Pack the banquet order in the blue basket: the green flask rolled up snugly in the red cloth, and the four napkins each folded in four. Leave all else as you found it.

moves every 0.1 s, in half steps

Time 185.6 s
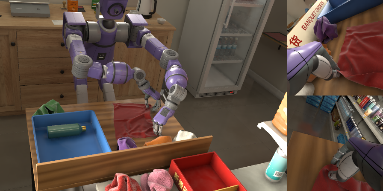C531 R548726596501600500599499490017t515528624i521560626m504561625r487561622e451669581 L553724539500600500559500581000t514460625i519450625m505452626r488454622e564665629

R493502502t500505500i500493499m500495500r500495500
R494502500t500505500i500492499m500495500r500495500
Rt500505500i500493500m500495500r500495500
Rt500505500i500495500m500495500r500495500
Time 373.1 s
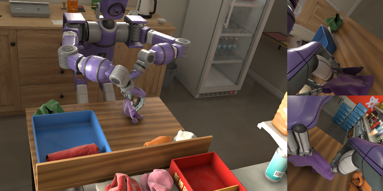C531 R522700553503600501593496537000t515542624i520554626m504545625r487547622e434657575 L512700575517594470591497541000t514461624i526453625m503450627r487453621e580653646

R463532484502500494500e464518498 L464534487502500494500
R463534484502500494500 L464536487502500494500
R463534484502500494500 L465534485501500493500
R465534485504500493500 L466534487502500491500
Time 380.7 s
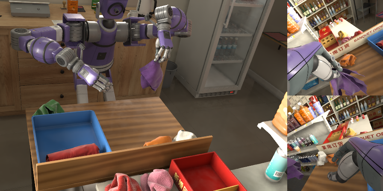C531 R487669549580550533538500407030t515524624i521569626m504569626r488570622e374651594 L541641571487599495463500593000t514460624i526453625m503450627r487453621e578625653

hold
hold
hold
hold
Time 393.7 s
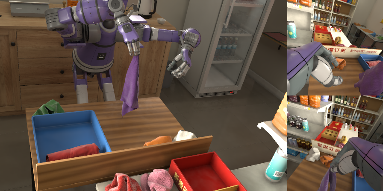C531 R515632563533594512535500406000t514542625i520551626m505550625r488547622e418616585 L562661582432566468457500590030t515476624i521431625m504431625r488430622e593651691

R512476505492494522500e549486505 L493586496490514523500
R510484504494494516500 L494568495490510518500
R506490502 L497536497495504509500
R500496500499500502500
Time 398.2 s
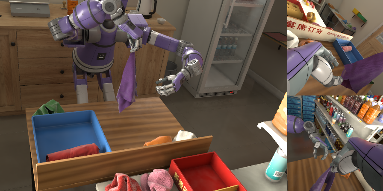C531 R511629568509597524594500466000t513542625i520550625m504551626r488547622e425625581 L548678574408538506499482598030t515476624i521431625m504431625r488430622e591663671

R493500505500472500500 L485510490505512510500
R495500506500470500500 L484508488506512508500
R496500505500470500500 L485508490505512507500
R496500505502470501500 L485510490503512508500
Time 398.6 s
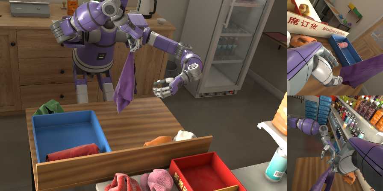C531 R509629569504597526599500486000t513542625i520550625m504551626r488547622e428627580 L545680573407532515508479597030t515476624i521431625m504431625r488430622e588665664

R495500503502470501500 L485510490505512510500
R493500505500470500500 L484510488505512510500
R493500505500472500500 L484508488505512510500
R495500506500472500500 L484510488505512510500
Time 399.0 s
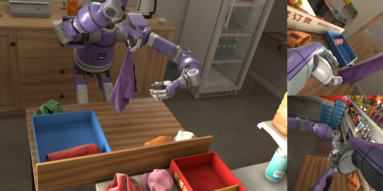C531 R508629570498596526600500507000t512543625i520550625m504552626r488547622e433627580 L541681571406525524518476595030t515476624i521431625m504431625r488430622e585668657

R495500506500470500500 L486510488505512507500e478520465
R496500505500470500500 L486510488505512507500e475522465
R496500505499472502500 L485510490506512508500e475520465
R495500506499472502500 L482510490505512510500e473516464
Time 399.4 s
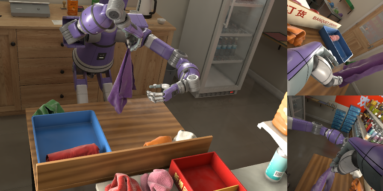C531 R507629571493597525596500527000t512543624i520550625m504552627r488547622e438627581 L539683569407518533528474592030t515476624i521431625m504431625r488430622e580672650

R495500506500472500500 L482510490503512508500e472516462
R495500506500470500500 L484508488503512508500e469512462
R495500506500470500500e526484512 L485510490506512508500e467510461
R495498506500470500500m500493496e524480515 L485510490505512510500e465508461
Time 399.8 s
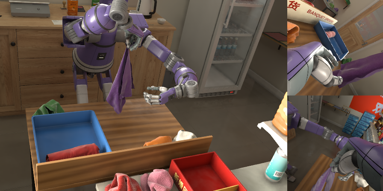C531 R505629572488597523588500547000t512543624i520549625m504552627r488547622e444625583 L535685567410511542537473589030t515476624i521431625m504431625r488430622e574674642

R495500506500472500500e525482514 L484508491503512508500e465508461
R497500503500482500500 L490506494503508505500
R499500502
L500500500
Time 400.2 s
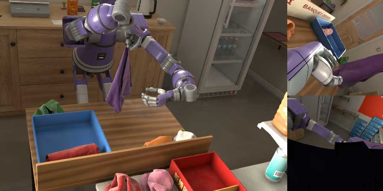C531 R505629572486597521583500556000t511543624i520549625m504552626r488547622e447622585 L534686566411507546542473586030t515476624i521431625m504431625r488430622e569675637

hold
hold
hold
hold
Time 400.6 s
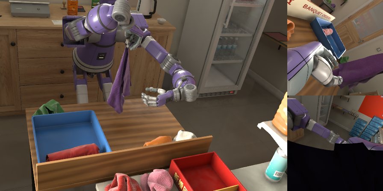C531 R505629572486597522583500556000t511543624i520549625m504552626r488547622e447623585 L534686566411508546542473586030t515476624i521431625m504431625r488430622e569675637

hold
hold
hold
hold
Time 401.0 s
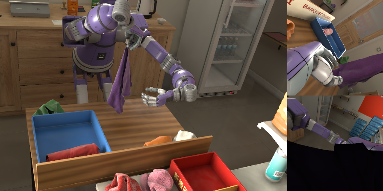C531 R505629572486597522583500556000t511543624i520549625m504552626r488547622e447623585 L534686566411508546542473586030t515476624i521431625m504431625r488430622e569675637

hold
hold
hold
hold
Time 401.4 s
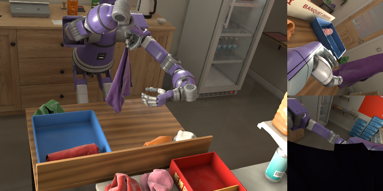C531 R505629572486597522583500556000t511543624i520549625m504552626r488547622e447623585 L534686566411508546542473586030t515476624i521431625m504431625r488430622e569675637

hold
hold
hold
hold
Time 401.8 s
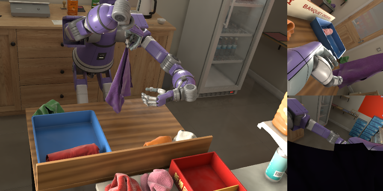C531 R505629572486597522583500556000t511543624i520549625m504552626r488547622e447623585 L534686566411508546542473586030t515476624i521431625m504431625r488430622e569675637

hold
hold
hold
hold
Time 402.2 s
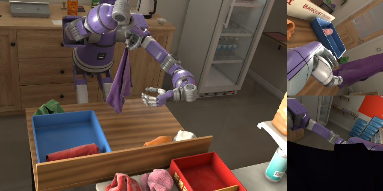C531 R505629572486597522583500556000t511543624i520549625m504552626r488547622e447623585 L534686566411508546542473586030t515476624i521431625m504431625r488430622e569675637

hold
hold
hold
hold
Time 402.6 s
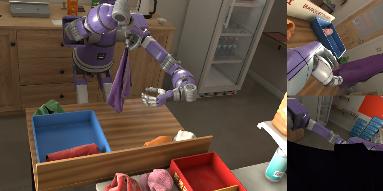C531 R505629572486597522583500556000t511543624i520549625m504552626r488547622e447623585 L534686566411508546542473586030t515476624i521431625m504431625r488430622e569675637

hold
hold
L494502516500488500500
L490502533500476500500
L489502546499468502500
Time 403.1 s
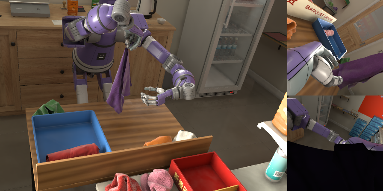C531 R505629572486597522583500556000t511543624i520549625m504552626r488547622e447623585 L532686569408508539536473589030t515476624i521431625m504431625r488430622e575679645

L488498545499466502500
L486500541499466502500
L488500538499468502500
L488502535500468503500
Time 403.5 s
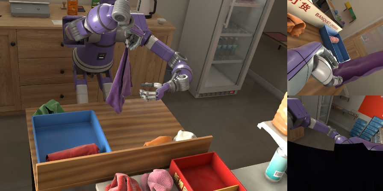C531 R505629572486597522583500556000t511543624i520549625m504552626r488547622e447623585 L529686576402508516514474596030t515476624i521431625m504431625r488430622e585682667

L490502533500468503500e526486580
L488502532499468502500
L488502529500468500500
L488502526500468500500
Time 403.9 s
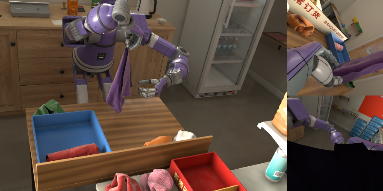C531 R505629572486597522583500556000t511543624i520549625m504552626r488547622e447623585 L527687582400507493492474596030t515476624i521431625m504431625r488430622e589679682

L489502522499470502500
L487502518499474502500
L485502514500482503500
L476500506
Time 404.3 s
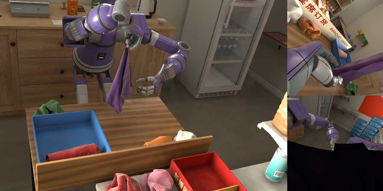C531 R505629572486597522583500556000t511543624i520549625m504552626r488547622e447623585 L524687585403506475474475593030t515476624i521431625m504431625r488430622e591674690

L469502499500498500500
L466500494
L468502494
L471502494
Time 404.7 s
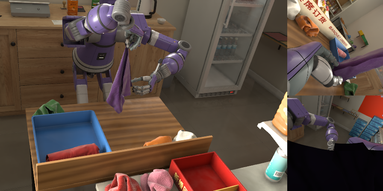C531 R505629572486597522583500556000t511543624i520549625m504552626r488547622e447623585 L518687585404506474474475593030t515476624i521431625m504431625r488430622e592671686

L476502495
L480500493
L481500494
L488500495
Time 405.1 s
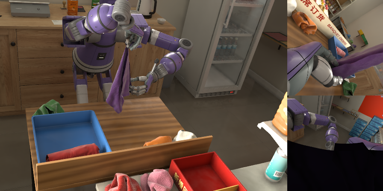C531 R505629572486597522583500556000t511543624i520549625m504552626r488547622e447623585 L513687583404506474474475593030t515476624i521431625m504431625r488430622e592664680

L496502499
hold
hold
hold
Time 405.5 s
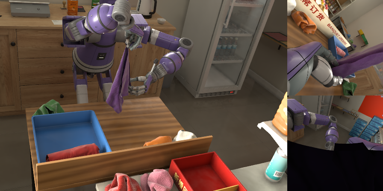C531 R505629572486597522583500556000t511543624i520549625m504552626r488547622e447623585 L513688583404506474474475593030t515476624i521431625m504431625r488430622e592663679

Lt500497500i500502500m500502500r500503500
Lt500495500i500505500m500505500r500505500
Lt500495500i500505500r500505500
Lt500495500i500505500m500505500r500505500
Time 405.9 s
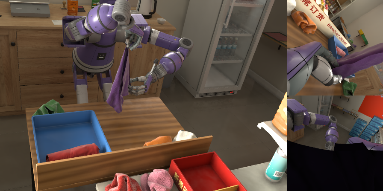C531 R505629572486597522583500556000t511543624i520549625m504552626r488547622e447623585 L513688583404506474474475593021t515471624i521435625m504435625r488435622e592663679

Lt500496500i500505500m500505500r500505500
Lt500496500i500505500m500505500r500505500
Lt500496500i500505500m500505500r500505500
Lt500495500i500505500m500505500r500505500
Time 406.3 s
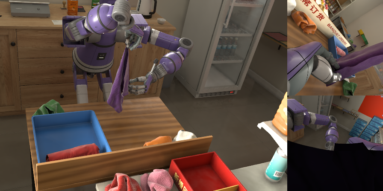C531 R505629572486597522583500556000t511543624i520549625m504552626r488547622e447623585 L513688583404506474474475593010t515466625i521441626m504441625r488441622e592663679

Lt500495500i500506500m500505500r500505500
Lt499495500i500506500m500505500r500506500
Lt499495500i500506500m500505500r500506500
Lt500495500i500506499m500505500r500506500
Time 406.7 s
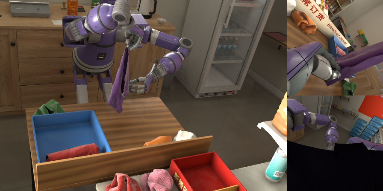C531 R505629572486597522583500556000t511543624i520549625m504552626r488547622e447623585 L513688583404506474474474593000t515461625i521447626m504447625r488448622e592663679

Lt500494500i500506498m500505500r500505500
Lt500493499i500506498m500505500
Lt501494498i499505499m500502499
Lt502487495i499508497m500503498
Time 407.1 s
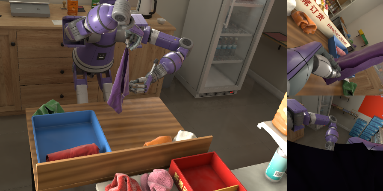C531 R505629572486597522583500556000t511543624i520549625m504552626r488547622e447623585 L513688583404506474474475593000t514460626i522449626m504451626r488453622e592663679

Lt502480492i498512495m501505496
Lt503478492i498512495
hold
Lm500505498
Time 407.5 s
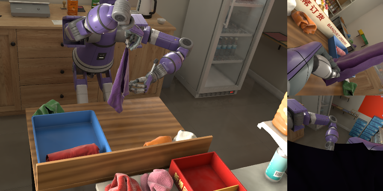C531 R505629572486597522583500556000t511543624i520549625m504552626r488547622e447623585 L513688583404506474474475593000t513460625i519451625m504452625r488453622e592663679

Lt504479492
hold
hold
hold
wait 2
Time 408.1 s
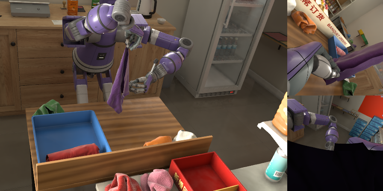C531 R505629572486597522583500556000t511543624i520549625m504552626r488547622e447623585 L513688583404506474474475593000t512460625i519451625m504453625r488453622e592663679

R494506498499514502500 L512494505502500489500
R487510497496526502500 L525490511504500480500
R481512497494534500500 L532482512505502473500
R483510498494534500500 L531484513505502473500
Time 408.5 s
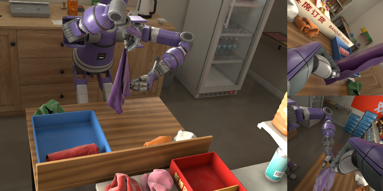C531 R503631572488597521590502543000t512543624i520549625m504552626r488547622e438625582 L517686585405518475471476593000t512460625i519451625m504453625r488453622e593652680

R486510498497532500500 L529482512505502473500
R486510498497534500500 L529482512505502473500
R486510498497534500500 L528480511505502473500
R487508499496532502500 L528478511505502473500
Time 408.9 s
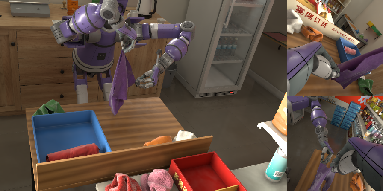C531 R500633572492597521598503521000t512543624i520550625m504552626r488547622e427628580 L523683588410536477468478592000t512460625i519451625m504453625r488453622e591636683

R487506499496532502500e453498502 L528474511505504473500e489456522
R487504499496534502500e454494505 L528472511506504471500e498490527
R487504499496534502500e456496505 L526470509505502473500e502508528
R490506499496532502500e461496506 L528468508505500473500e502510523
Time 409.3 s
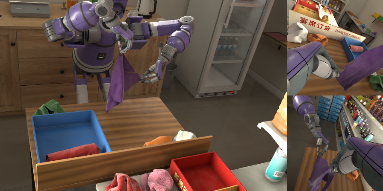C531 R498634572496598519600505497000t512543625i520550625m504552626r488547622e418627580 L529679590418554480466481592000t512459625i519451625m504453625r488453622e590632689

R490506499494532500500 L525468508505502473500e503508518
R489504501494532500500 L523466510505502473500e501504511
R490506502497532500500 L521468510504502474500e499500507
R493508502497532500500 L522470508505502473500e499496502
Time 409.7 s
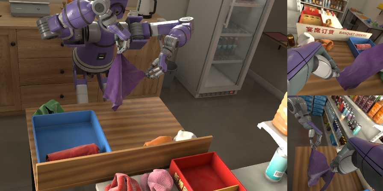C531 R496635572500599517596505474000t512543625i520550626m504552626r488547622e411626582 L534672592430569483463485592000t512459625i519451625m504453625r488453622e590633692

R495514503496534502500 L520472507505502473500e497492497
R495514503496532502500 L518472507507502474500e497488495
R495516503496532502500 L518472507507502474500e497488492
R495520503496534502500 L518472507505502473500e497486492
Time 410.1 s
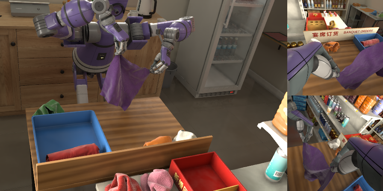C531 R494638572502599514588505452000t513543625i520550626m504552626r488547622e406625583 L539667594444582487462488592000t513459625i519451625m504453625r488453622e590631691

R496522505494534500500 L516474506505502473500e498488490
R496524505494534500500 L516476506505502473500e496488486
R496524505496532502500 L515478505505502473500e496490483
R499526504496532502500 L513478503505502473500e497490482
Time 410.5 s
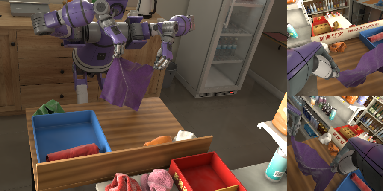C531 R494643573504599510574503432000t513542625i520550626m504551626r488547622e403623585 L543662595461591490461493592000t512459625i519451625m504453625r488453622e589629688

R500528506496532502500 L512480505507504474500e496488480
R502532507496534502500 L512482505505504473500e496490480
R502534507496534502500 L512484505505502473500e496494478
R502534507496532502500 L510486504505502473500e495494475
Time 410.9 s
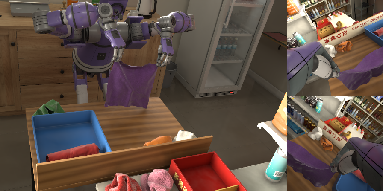C531 R494650574505600505555502417000t513542625i520551626m504551626r488547622e405622585 L546659596479598495462497592000t512459625i519452625m504453625r488453622e588627684

R502536507496532502500e521504491 L510488504505502476500e495494475
R502536507496530502500e527512487 L509488502505502476500e496494478
R503526505497520500500e520512489 L507492501503500484500e496496483
L503498500501500493500
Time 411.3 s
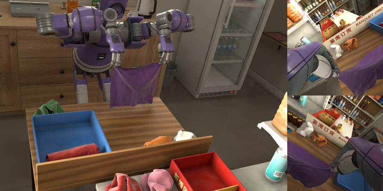C531 R494656575505600502538500408000t513542625i520551626m504551626r488547622e409623584 L549656597494600498462500593000t512459625i519452625m504453625r488453622e587626680

hold
hold
hold
hold
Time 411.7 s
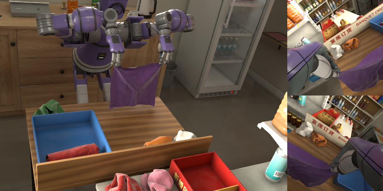C531 R494656575505600502538500407000t513542625i520551626m504551626r488547622e409623583 L549656597495600498463500593000t512459625i519452625m504453625r488453622e587626679

hold
hold
hold
hold
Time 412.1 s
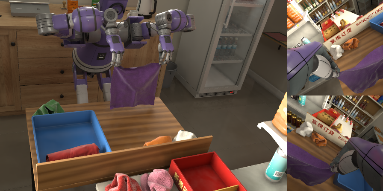C531 R494656575505600502538500407000t513542625i520551626m504551626r488547622e409623583 L549656597495600498463500593000t512459625i519452625m504453625r488453622e587626680

hold
hold
hold
hold
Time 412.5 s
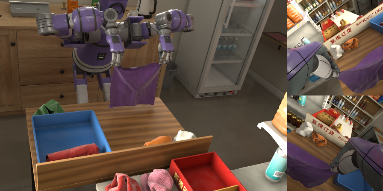C531 R494656575505600502538500407000t513542625i520551626m504551626r488547622e409623583 L549656597495600498463500593000t512459625i519452625m504453625r488453622e587626680

hold
hold
hold
hold
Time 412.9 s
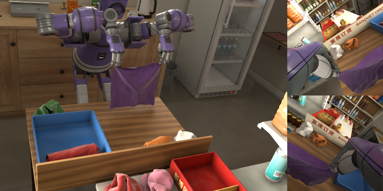C531 R494656575505600502538500407000t513542625i520551626m504551626r488547622e409623583 L549656597495600498463500593000t512459625i519452625m504453625r488453622e587626680

hold
hold
hold
hold
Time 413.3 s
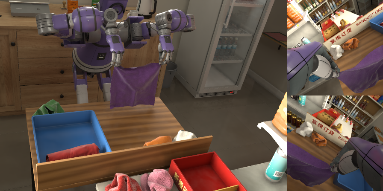C531 R494656575505600502538500407000t513542625i520551626m504551626r488547622e409623583 L549656597495600498463500593000t512459625i519452625m504453625r488453622e587626680

hold
hold
hold
R498504499 L500504500
R500508497 L503508500e503510497
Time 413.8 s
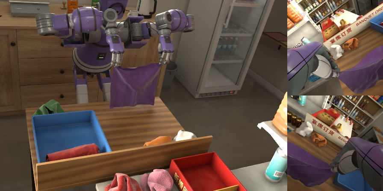C531 R494657575505600502538499407000t513542625i520551626m504551626r488547622e409623583 L549657597495600498463500593000t512459625i519452625m504453625r488453622e587626680

R498510496 L504510498e505516497
R498510496 L504510498e505518494
R497510497 L504510498e504514495
R497510497 L503510500e504514495
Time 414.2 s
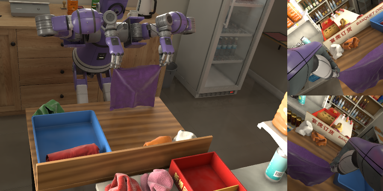C531 R494659574505600502538500407000t513542625i520551626m504551626r488547622e408624583 L550659597495600498462500593000t512459625i519452625m504453625r488453622e588629679

hold
hold
R500500500
hold
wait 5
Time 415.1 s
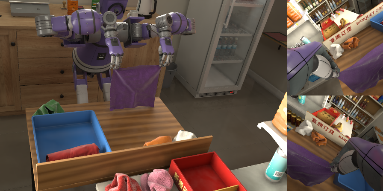C531 R494659574505600502538500407000t513542625i520551626m504551626r488547622e408625583 L550659597495600498463500593000t512459625i519452625m504453625r488453622e589630678

R502516494 L502516494
R505528488 L505530488e505524488
R509530481502502501500 L509530481e506526487
R511522475 L512522474
